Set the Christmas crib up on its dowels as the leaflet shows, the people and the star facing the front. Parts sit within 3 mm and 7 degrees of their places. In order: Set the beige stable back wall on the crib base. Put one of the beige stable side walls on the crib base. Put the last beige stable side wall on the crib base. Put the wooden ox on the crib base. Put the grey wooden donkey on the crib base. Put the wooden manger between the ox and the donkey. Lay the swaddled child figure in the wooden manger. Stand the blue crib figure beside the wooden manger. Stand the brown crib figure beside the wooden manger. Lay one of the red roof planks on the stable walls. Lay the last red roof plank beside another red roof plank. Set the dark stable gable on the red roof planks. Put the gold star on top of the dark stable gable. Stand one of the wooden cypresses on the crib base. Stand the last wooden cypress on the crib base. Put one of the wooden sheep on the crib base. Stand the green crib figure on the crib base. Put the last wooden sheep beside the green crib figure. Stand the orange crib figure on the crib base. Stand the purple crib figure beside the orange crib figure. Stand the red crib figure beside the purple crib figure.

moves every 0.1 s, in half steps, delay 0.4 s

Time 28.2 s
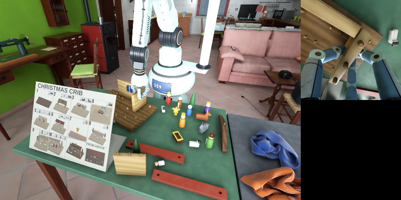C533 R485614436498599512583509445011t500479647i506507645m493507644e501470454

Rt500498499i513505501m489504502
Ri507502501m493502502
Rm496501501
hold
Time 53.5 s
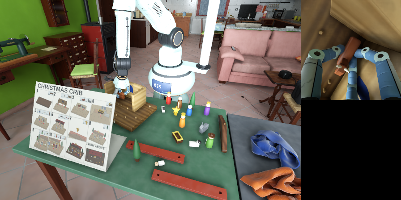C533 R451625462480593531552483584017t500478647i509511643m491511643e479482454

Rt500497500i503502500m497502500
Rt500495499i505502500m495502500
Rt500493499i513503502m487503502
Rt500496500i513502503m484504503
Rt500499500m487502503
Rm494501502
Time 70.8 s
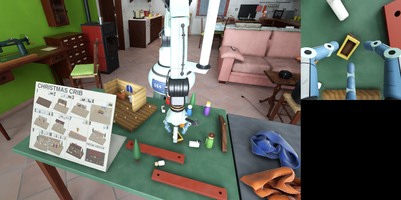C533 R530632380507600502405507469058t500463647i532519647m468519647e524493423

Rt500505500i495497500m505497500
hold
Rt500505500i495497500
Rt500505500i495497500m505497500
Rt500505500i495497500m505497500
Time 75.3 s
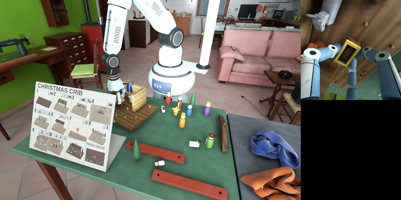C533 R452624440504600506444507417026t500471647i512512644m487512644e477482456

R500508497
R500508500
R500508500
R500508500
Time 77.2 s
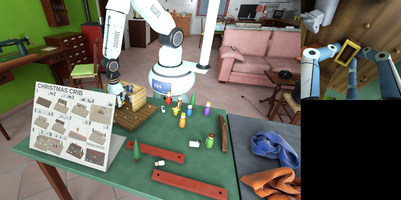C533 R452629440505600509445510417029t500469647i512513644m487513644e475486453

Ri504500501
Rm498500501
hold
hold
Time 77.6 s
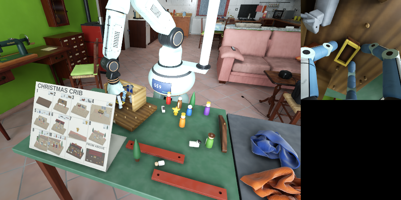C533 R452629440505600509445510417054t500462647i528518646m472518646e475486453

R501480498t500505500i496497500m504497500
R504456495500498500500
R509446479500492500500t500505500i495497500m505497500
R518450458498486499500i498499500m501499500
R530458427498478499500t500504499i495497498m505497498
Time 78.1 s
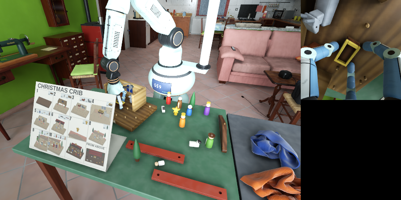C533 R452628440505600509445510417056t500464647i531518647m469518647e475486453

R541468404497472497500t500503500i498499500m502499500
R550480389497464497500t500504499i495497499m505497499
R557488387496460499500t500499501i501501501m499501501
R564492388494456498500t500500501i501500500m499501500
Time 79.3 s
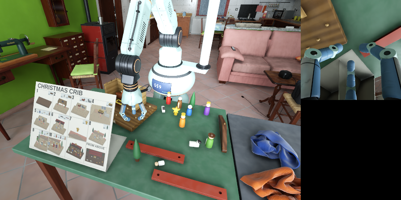C533 R483612386502600505515504401040t500472647i524514646m476514646e501483437

R568526399496464499500
R556536414496472499500
R542544431497478500500
R524548458497486500500
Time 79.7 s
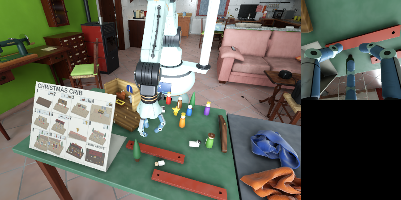C533 R502613365501600502547502412040t500472647i524514646m476514646e511489428

R511546480497492500500
R502530494
hold
hold
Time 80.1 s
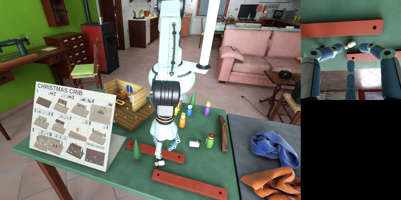C533 R513621348500600501564501423040t500472647i524514646m476514646e518504417

hold
R497520503498502499500
R496540505
R496546505
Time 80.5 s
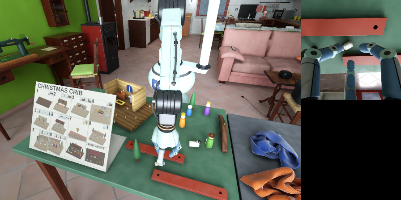C533 R514626346500600500566500425040t500472647i524514646m476514646e519510414

R497538500
R500522500
hold
hold
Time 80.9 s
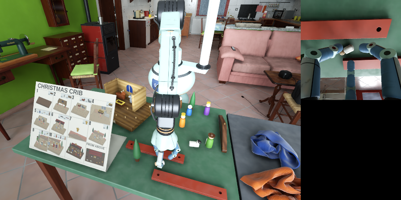C533 R513631347500600500565499424040t500472647i524514646m476514646e518512414

Rt500507499i495498500m504498500
Rt500513499i490495500m509495500
Rt500512500m509495501
Rt500505500i492495500m509495500
Rt500503500i496498500m504497500
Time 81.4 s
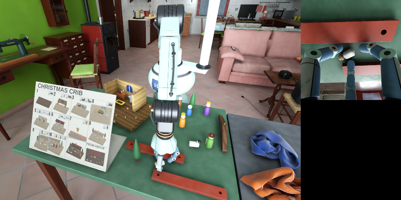C533 R513635347500600500565499424040t500472647i524514646m476514646e518515412

Rt500502499i499499499m502499499
Rt500506497i496498497m504497497
Rt500508496i494496496m507495495
Rt500507497m507494496
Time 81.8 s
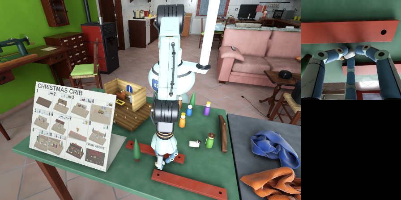C533 R513635347500600499565499424019t500484647i515509646m484510647e518515412

Rt500504499i498499499m504496498
hold
hold
Rt500504498i498498499m504495498
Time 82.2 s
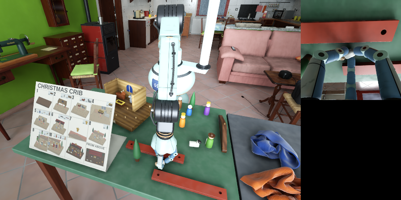C533 R513635347500600499565499424015t500486646i513507645m485510646e518515412

R500498500
R500480500
R496460505500502500500
R487446520500506500500
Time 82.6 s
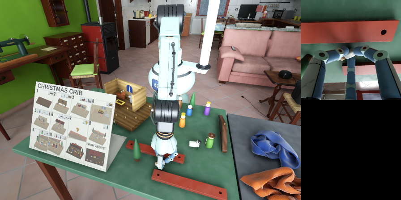C533 R513635347500600499565499424015t500486646i513508645m485510646e518515412

R475442541500510500500
R459444567500514500500
R443452590501518498500
R435460604501524498500
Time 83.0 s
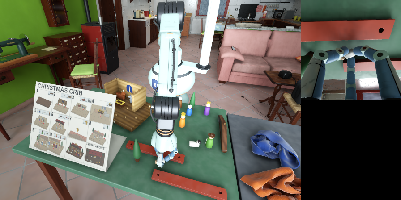C533 R513631347500600499564499424015t500486646i513507645m485509646e518512414

R432466610502528501500t500505498m505495497
R431472611502528501500i497497499m506494497
R430474610501530498500t500506497i496497498m507493496
R425468609501532498500i497498499m505494497
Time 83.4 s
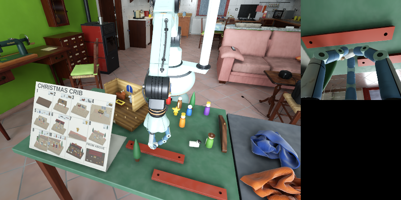C533 R505620361501600499557499418015t500486646i513507645m485509646e513496423

R425464606503530500500i497498498
R428464606503530500500m506494496
R429468605502530501500i497497498
R430482610502530501500
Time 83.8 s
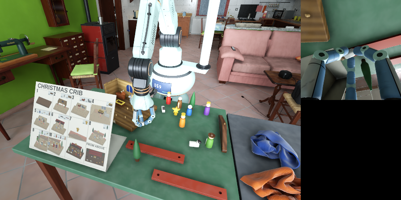C533 R490613385501600498538498407015t500486646i512507645m485509646e505482436

R432498614501526498500
R436518615501524498500
R443532606502520501500
R457548586502514501500
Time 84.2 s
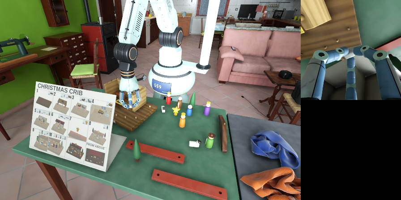C533 R474606408501600498516498401015t500486646i512507645m485509646e499472451

R470558563502510501500
R484558533
R494546511
R499526502i498498499m504494497
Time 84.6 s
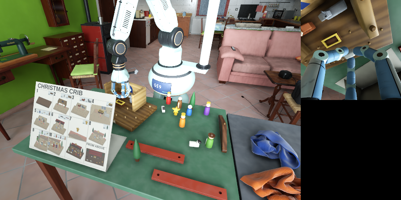C533 R460608432501600498498498400015t500486646i512507645m485509646e491470461

R500510500t500505498i500499500m503495498
hold
Ri499499500
hold
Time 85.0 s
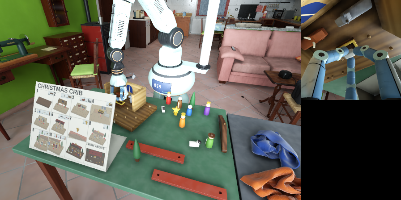C533 R456620440501600498493498400015t500486646i512507645m485509646e482476460

R500498500500498500500
R501496498500496500500
R501500498
R500506500
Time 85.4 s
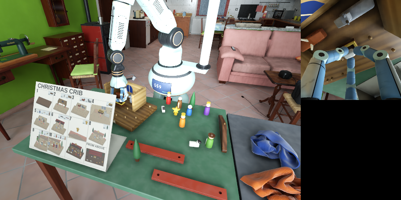C533 R456621441501600498493498400015t500486646i513507645m485509646e481477459

R500510500
R500510500
R500510500
R500508500
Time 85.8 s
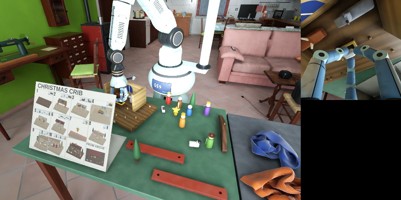C533 R456621440501600498495498400015t500486646i513507645m485509646e481477459

R500506500
R500502500499500502500
hold
Ri497499499m504494498
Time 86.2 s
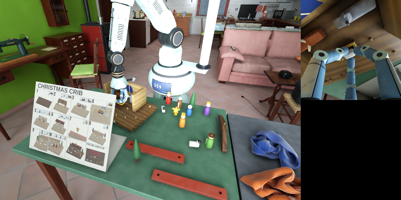C533 R456623440501600498495498400015t500486646i513507645m485509646e480479458

Rt500504498i498499499m503495498
Rt500501500i500499500m501499500
Rt500499500i502500500m499501500
Rt500497500i504502500m497502500
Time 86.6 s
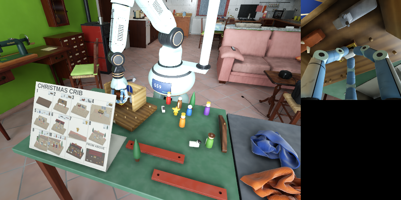C533 R456623440500600498495498400015t500486646i513507645m484509646e480479458

Rt500495500i505503500m496502500
Rt500487500i508505501m491505500
Rt500486500i507504501m490506500
Ri505503501m494504500
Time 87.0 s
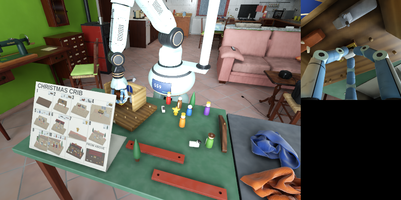C533 R456623440500600498495498400016t500485646i513507646m484509647e480479458

Rt500498500m499500500
Rt500502500m502499500
Rt500503501i501501500
Rm502499500
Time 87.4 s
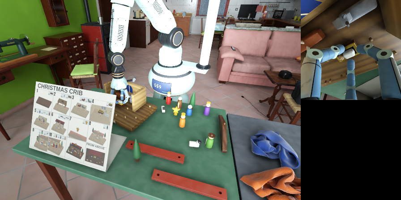C533 R456624440500600498495498400035t500474646i520511646m476514646e479479458

hold
hold
hold
R500478500t500498500i502501500m498501500
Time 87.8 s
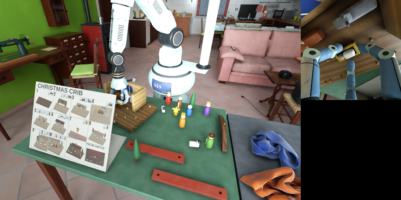C533 R456624440500600498495498400039t500472646i523513647m476514646e479479458

R503452500500498500500
R514428498502494501500
R530416498502490501500
R553406494502484501500
R576404489502480501500
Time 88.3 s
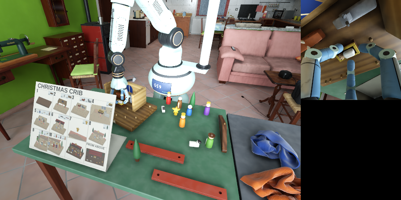C533 R456622440500600498495498400038t500473647i524513647m477514646e481478459

R592414484503478503500
R603430480503476503500
R612458472503474503500
R622482467503472503500
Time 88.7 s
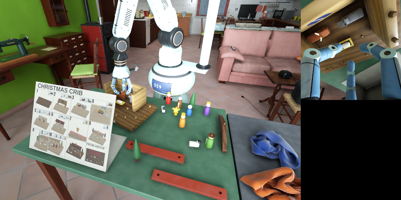C533 R462604440499600498503498400042t500471647i525514647m475515646e495465467

R624510466503472500500
R626528470503470500500
R628538477504470501500
R629542486504472501500
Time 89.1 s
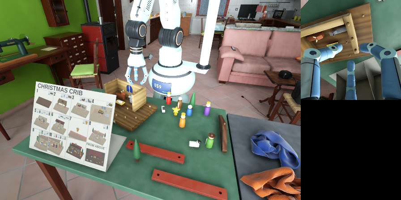C533 R484589435496600500520501402042t500471647i525514647m475515646e515456478

R626544493503474500500
R627544499503474500500
R626546503503476500500
R623552506503478500500
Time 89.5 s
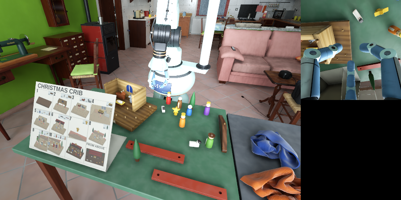C533 R511593429493600502541505409042t500471647i525514647m475515646e522456473

R607558507501482498500
R586562508501486498500
R553560507501492498500
R526552503501494498500
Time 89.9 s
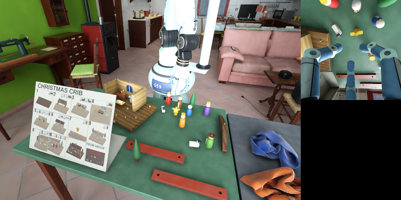C533 R537602429490599503557508418042t500471647i525514647m475515646e532461461

R509532502
hold
hold
hold
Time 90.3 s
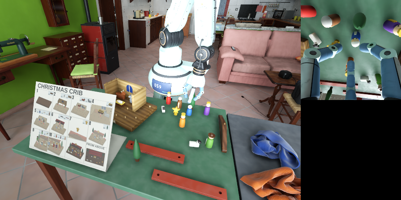C533 R556614430489599503565509425042t500471647i525514647m475515646e546469449

R498520499501490498500
R498538499501480498500
R498548499501484498500
R500546500
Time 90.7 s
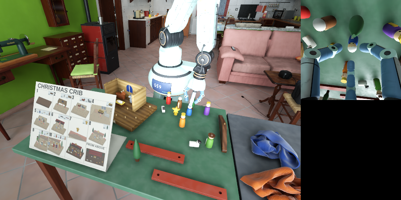C533 R557618430490599503566509426042t500471647i525514647m475515646e549472446

R502540501
R502532501
R500518500
hold
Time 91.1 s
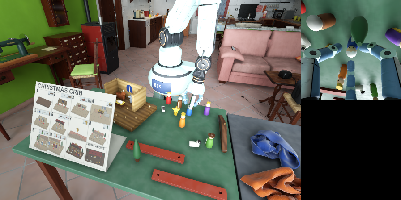C533 R556625430490599503573509432042t500471647i525514647m475515646e551477440

hold
Rt500506500i496498500m504498500
hold
Rt500506500i496498500m504498500
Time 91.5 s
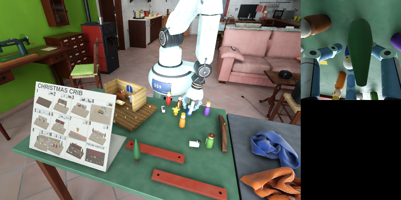C533 R557632430490599503573509432042t500471647i525514647m475515646e553483434

Rt500506500i496498500m504498500
Rt500506500i496498500m504498500
Rt500506500i496497500m504498500
Rt500506500i496497500m504498500
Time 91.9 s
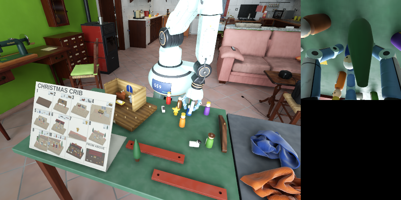C533 R556632430490599503573509432035t500476647i523513647m477513646e553483434

Rt500502499i498499499m501499500
Rt500505497i493496497m506496497
Rt500509495i488494494m511493494
Rt500511494i485492492m514492492
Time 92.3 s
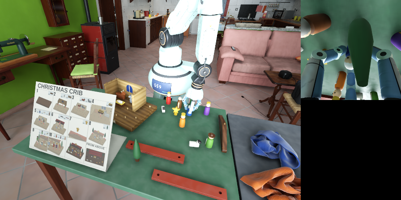C533 R556632430490599503573509432025t500482647i519511647m481511647e553483434

hold
Ri486493493
Rt500509496m513493494
hold
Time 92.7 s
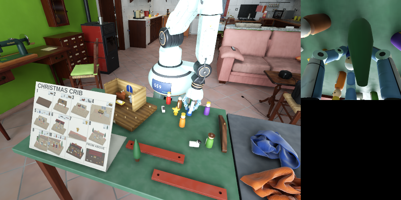C533 R557632430490599503573509432023t500484646i518510647m482511646e553483434

R500496500
R500480500
R496460499500504500500
R477442500497518500500
